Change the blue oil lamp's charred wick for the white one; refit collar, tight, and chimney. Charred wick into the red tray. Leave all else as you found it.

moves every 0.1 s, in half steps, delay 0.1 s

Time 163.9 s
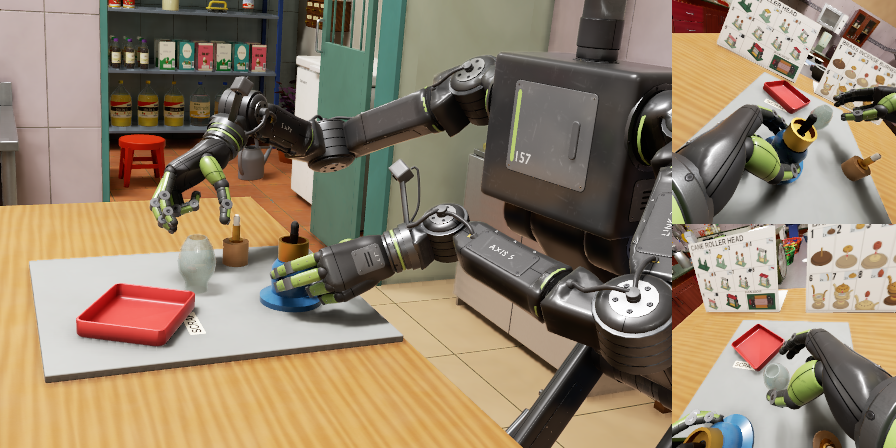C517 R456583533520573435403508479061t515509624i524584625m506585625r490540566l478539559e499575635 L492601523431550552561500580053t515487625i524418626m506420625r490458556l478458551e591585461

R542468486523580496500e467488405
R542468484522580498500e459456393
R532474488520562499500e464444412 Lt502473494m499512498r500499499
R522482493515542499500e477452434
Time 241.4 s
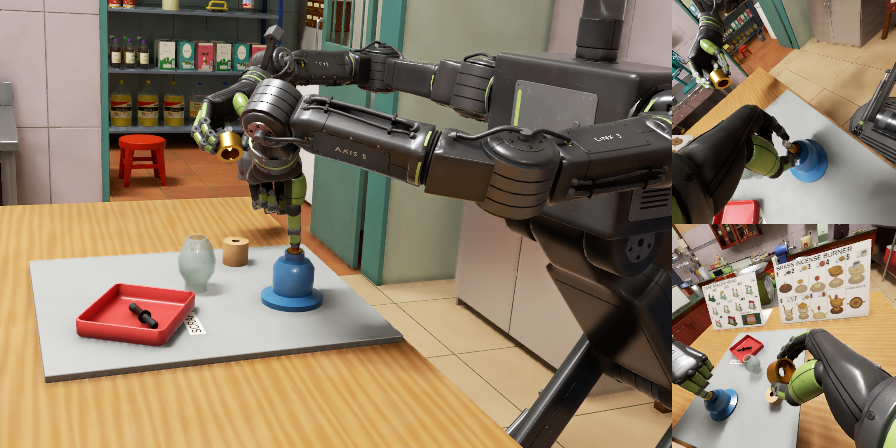C517 R460565576524562426405500468034t514522624i524570625m506572625r490543556l478542551e522542676 L489586524513599507514505401015t516474624i516432626m506456567r490459560l478459554e555549481

R527492457519476518500 L476478491516470497500i499501500m500500505r500502504l500500503
R534490442526466522500 L470476489522460493500m500501504l500499503
R542490428533460527500 L486486486524452492500m500500502r500500502l501500502e528520459
R547492419537454533500 L510500485526448493500r500499502l501500501e555544427
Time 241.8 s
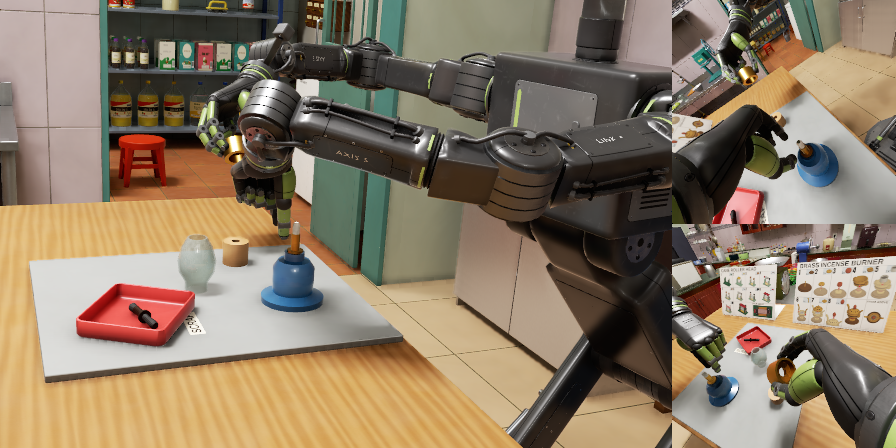C517 R467565564528580447417493445034t514522624i524570625m506572625r490543556l478542551e513538668 L483582523513596526544518412014t515473624i515433626m506457573r490461564l478460559e558551476

R553490413539450534500 L525508484528446493500m500500501e570556419
R555490414539450534500t505535488e434454414 L530512483528446493500l500500501e576552426
R552494417535452532500 L529512485529446491500
R551502419529454530500 L528512487529446491500
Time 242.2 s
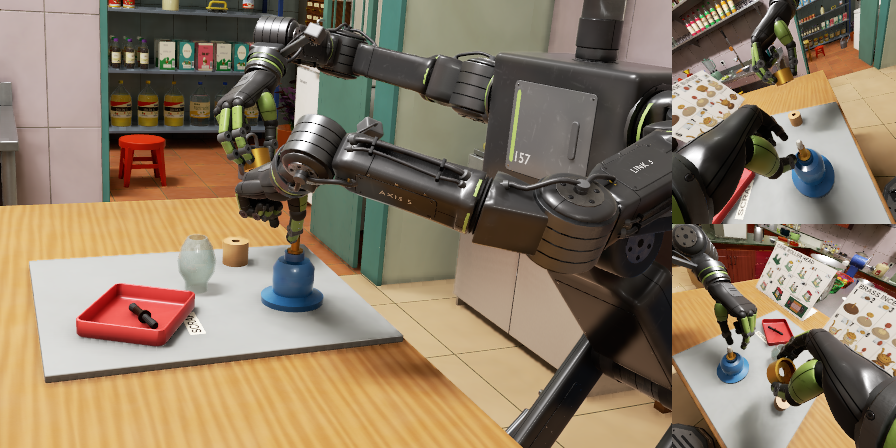C517 R476564549521595478441494419034t514522624i524570625m506572625r490543556l478542551e499529650 L487584520504589546573529438014t515473624i515433626m507457574r490460566l479460559e575562460

R549510424521458525500 L528514489529446491500
R547514432512462519500 L528514487527446491500
R540514442507468515500e481486437 L528512489526450493500
R536512449504474512500e486488446 L527510491526454493500
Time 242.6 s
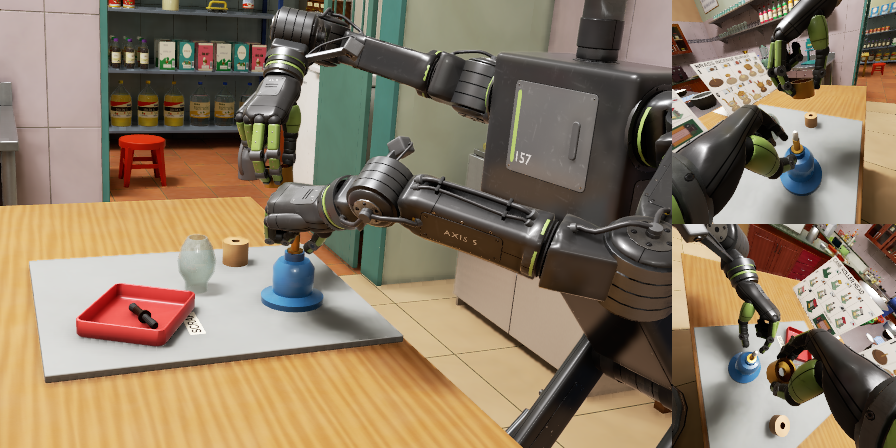C517 R486567533507600497470499405034t515522624i524570625m506572625r490543556l478542551e492525633 L492587517487578562592532479014t515473624i515433626m507457574r490460566l478460560e591566450

R529512457501478509500e489496455 L524510492524456492500e550520485
R523510466500482506500 L524508494524456492500e547558505
R517508477500486504500 L524510494524454492500e549592524
R511504487 L525510490524450492500e547602541
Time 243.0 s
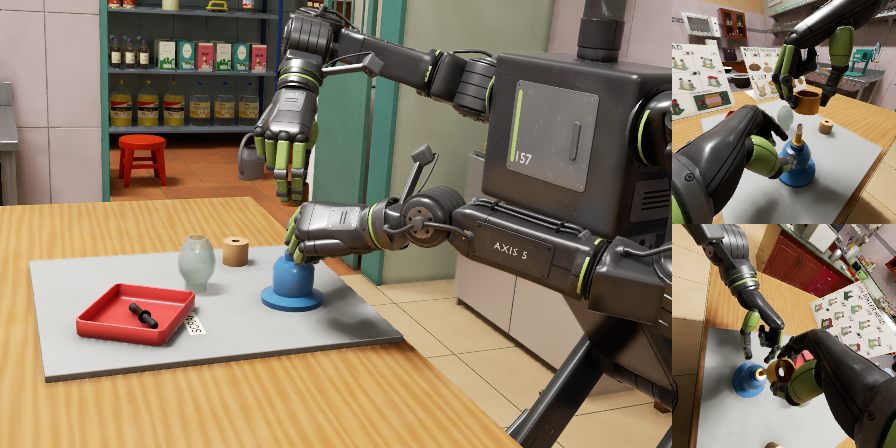C517 R491570525501600499486499401034t515522624i524570625m506572625r490543556l478542551e490524625 L497589516469567568595527516014t515473624i515433626m507457574r490460566l478460560e602577451

R506498496499498502500 L526512488526446493500
L526512488528444493500
L525512490527446491500
R501498503 L524510492524452492500
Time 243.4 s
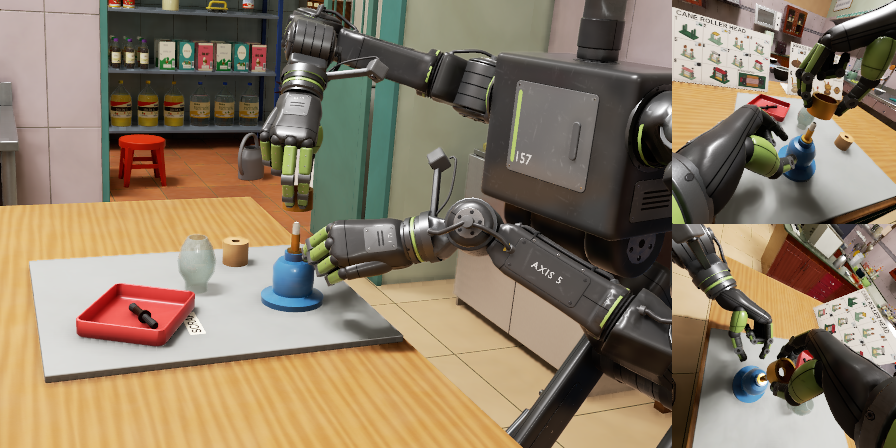C517 R492570524499600499488499401034t515522624i524570625m506572625r490543556l478542551e490524624 L503592513444555562578512561014t515473624i515433626m507457574r490460566l478460560e611597463

L519510494522458493500
L514508497515468495500
L510504497510480497500e498518527
L504500500505490498500
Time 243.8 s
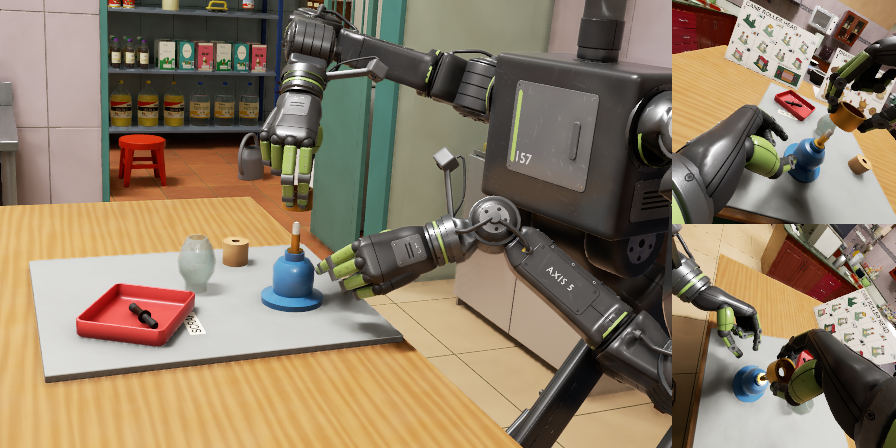C517 R492570524500600499488499401034t515522624i524570625m506572625r490543556l478542551e490524624 L505593511432550553562501578014t515473624i515433626m507457574r490460566l478460560e613606473

hold
L502498501
hold
hold
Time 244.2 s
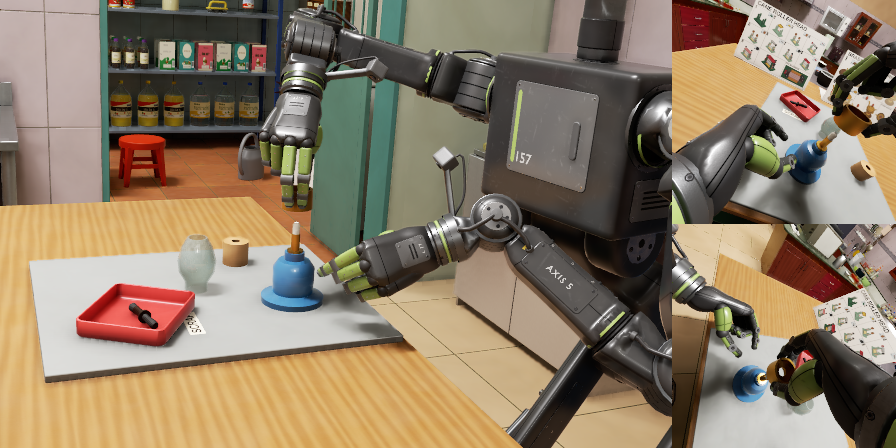C517 R492570524500600499488499401034t515522624i524570625m506572625r490543556l478542551e490524624 L506593511431550552560499580014t515473624i515433626m507457574r490460566l478460560e613606474

hold
R502496501 L501498503
L499498504
hold
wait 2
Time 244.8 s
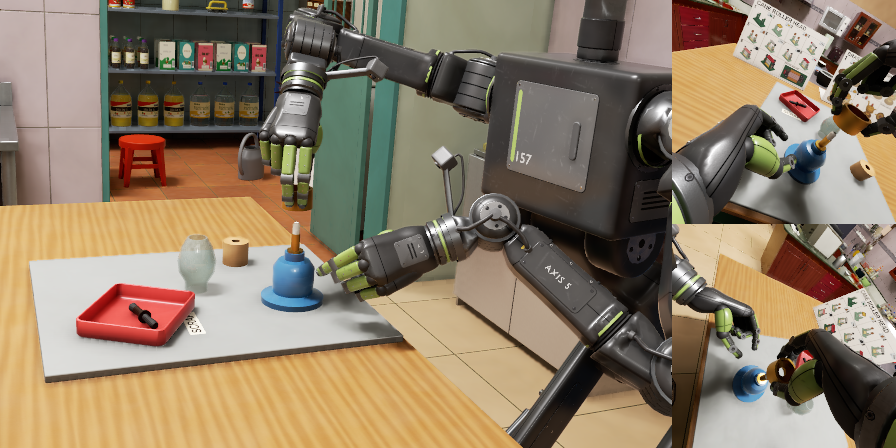C517 R492570524500600499488499401034t515522624i524570625m506572625r490543556l478542551e490524624 L505593512431550552560499580014t515473624i515433626m507457574r490460566l478460560e612606474

Lt500502500i500497500m500500501
Lt499511502i500487502m499499513
Lt499524502i503475501m498484536
Lt500532500i506469499m498455547
Lt501528497i505478497m500446534
Li506487497m502455513
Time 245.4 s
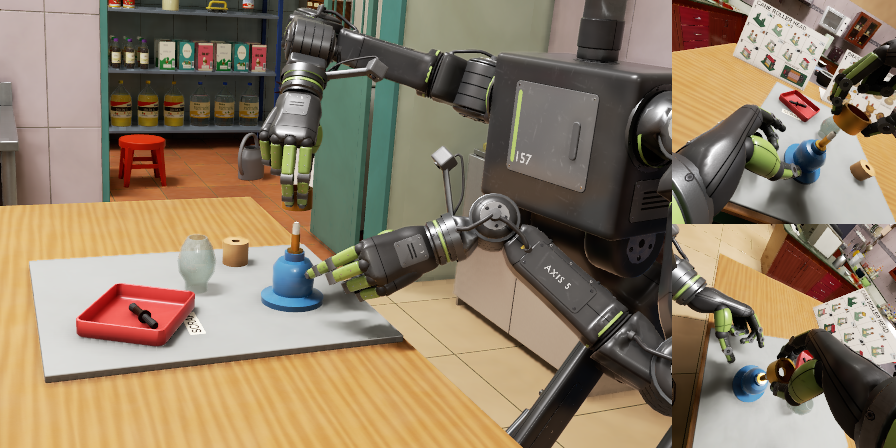C517 R492570524500600499488499401034t515522624i524570625m506572625r490543556l478542551e490524624 L505593512431550552560499580071t515501626i519402626m504429620r490460566l478460560e612606474

Lt500507498m502476501
Rt505535487i497481494
hold
hold
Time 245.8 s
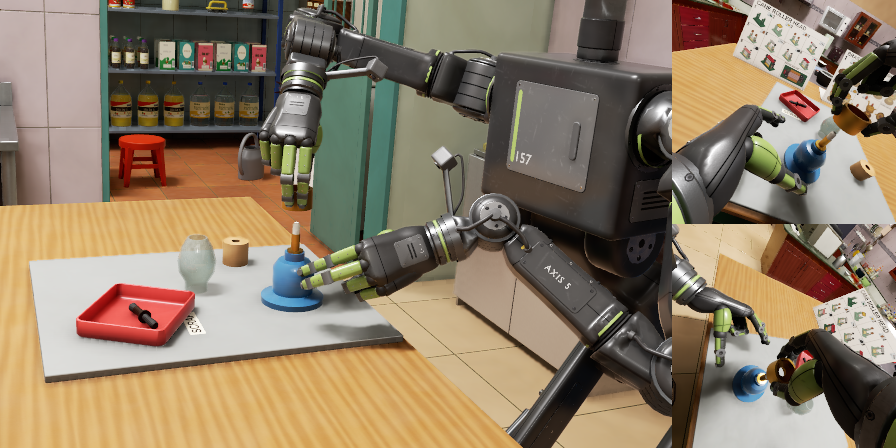C517 R492570524500600499488499401034t516522624i523570625m506572625r490543556l478542551e490524624 L505593512431550552560499580096t515512623i524397625m506394625r490460566l478460560e612606474

hold
hold
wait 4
Rt502535487m500483494
hold
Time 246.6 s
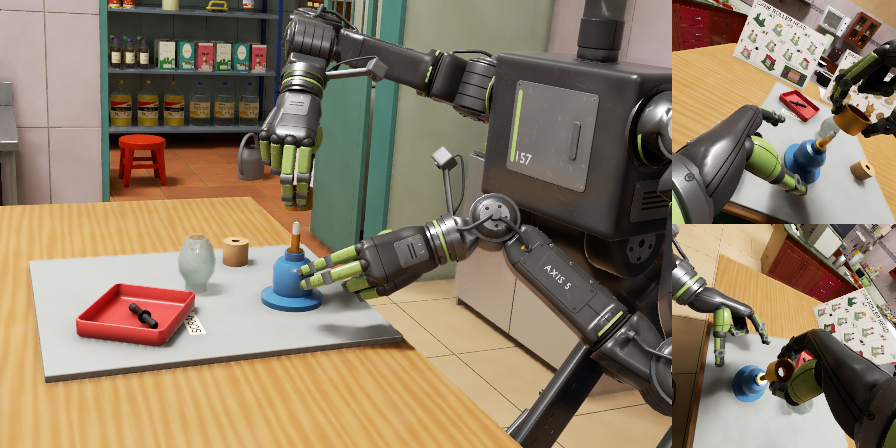C517 R492570524500600499488499401034t516522624i523570625m506572625r490543556l478542551e490524624 L505593512431550552560499580096t515512623i524396625m506394625r490460566l478460560e612606474

hold
hold
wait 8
Rt501535487
hold
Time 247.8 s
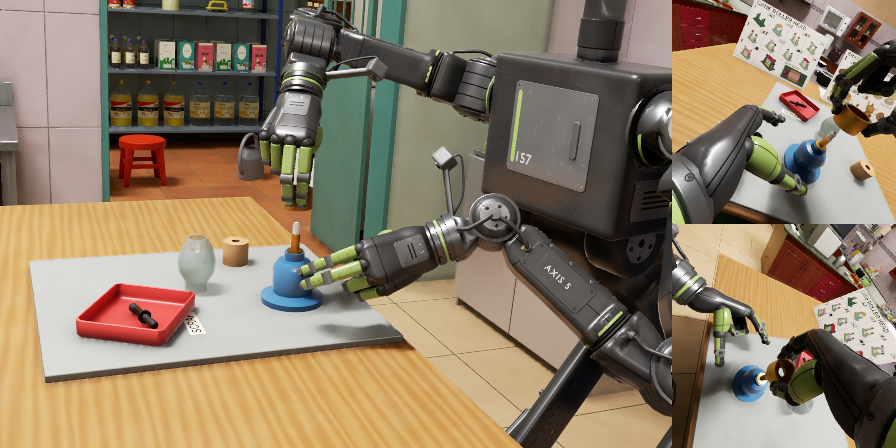C517 R492570524500600499488499401034t515522624i523570625m506572625r490543556l478542551e490524624 L505593512431550552560499580096t515512623i524396625m506394625r490460566l478460560e612606474

hold
hold
hold
hold
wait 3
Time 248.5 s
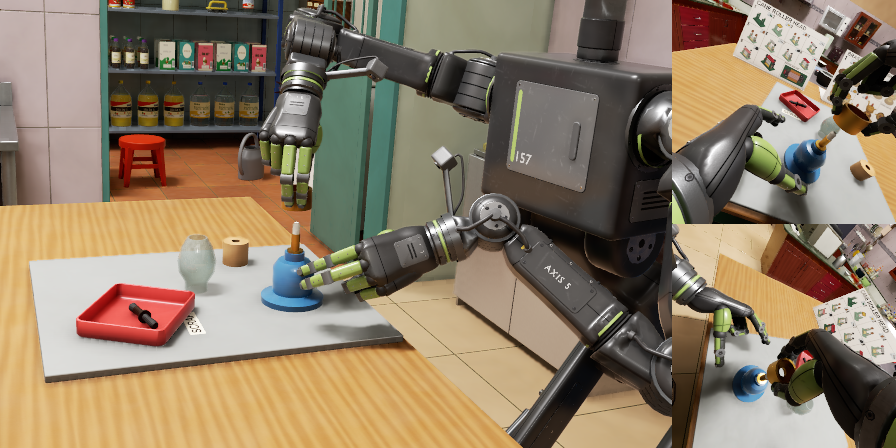C517 R492570524500600499488499401034t513522624i523570625m506572625r490543556l478542551e490524624 L505593512431550552560499580096t515512623i524396625m506394625r490460566l478460560e612606474

Rt505535488i498482495
hold
hold
hold
hold
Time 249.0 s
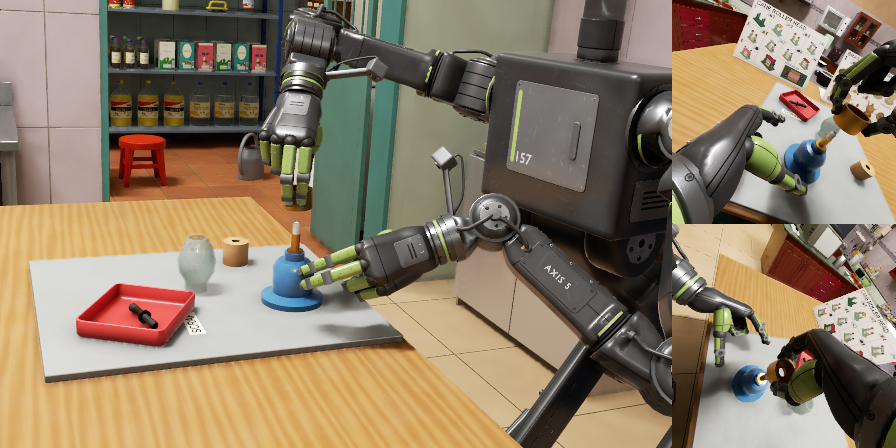C517 R492570524500600499488499401034t515522624i523570625m506572625r490543556l478542551e490524624 L505593512431550552560499580096t515512623i524396625m506394625r490460566l478460560e612606474

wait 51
R502504501 Lt500487501i500508500m500509500
R504508501501500503500 Lt500483501i500511500m500512500
R504512500500500504500 Lt500485501i500511500m500512500
R504512500500500506500 L502500501t500494500i500504500m500511500
R504512500 L498504506t500497500i500505500m500505500
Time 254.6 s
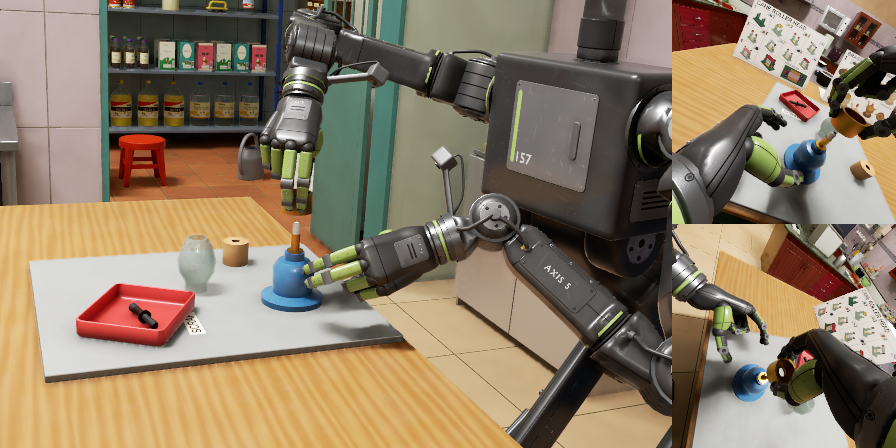C517 R492573524498600499487499401034t515522624i523570625m506572625r490543556l478542551e490525624 L505593512431550552560499580073t515496624i524408625m506407625r490460566l478460560e612606474

R504512501499500502500 L491508512i500500499m500501500
R502510501499500502500 L486512516t500493500i500502500m500501500l500500499
R502510501 L482512519t500499500m500501500l500501500
R503508499 L482514519i500503500m500502500
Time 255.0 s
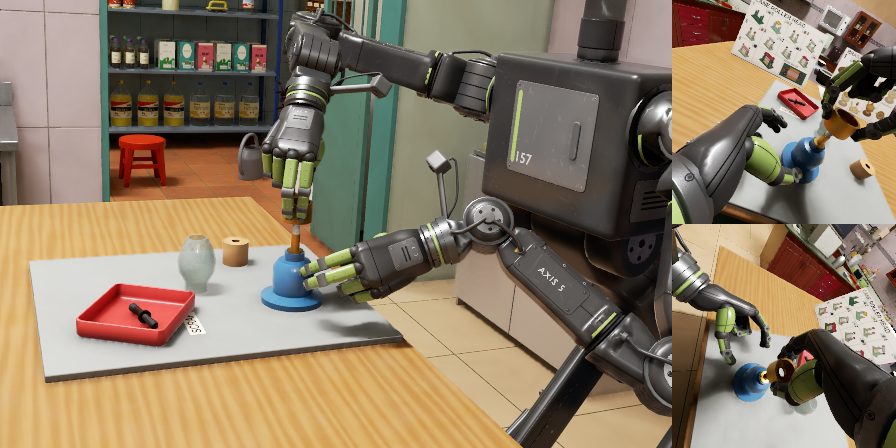C517 R492576524496600499487499401035t515522624i523570625m506572625r490543556l478542551e489526624 L502596514431550552560499580066t515491624i524410625m506411625r490460566l478460559e610608477

R502506501 L485514518i500502500
R502506501 L486512516l501500500
R504508501 L486508516m500501500
R504506500 L484506515
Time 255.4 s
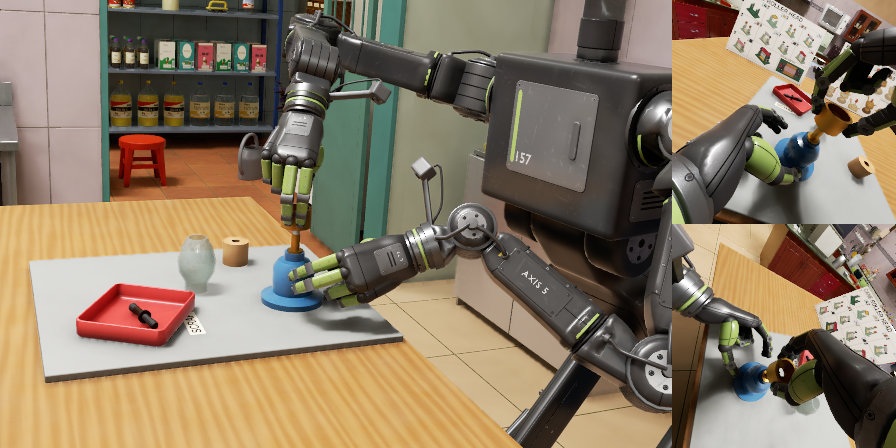C517 R492578524496600499488499401035t515522624i523570625m506572625r490543556l478542551e489527624 L498599518431550552560499580066t515493624i524413625m506412625r490460566l479461560e607610482

R503506499 L484504513e485498507
R503506499 L487502512e485498505
R503508499 L488502510
R504508501 L490502511
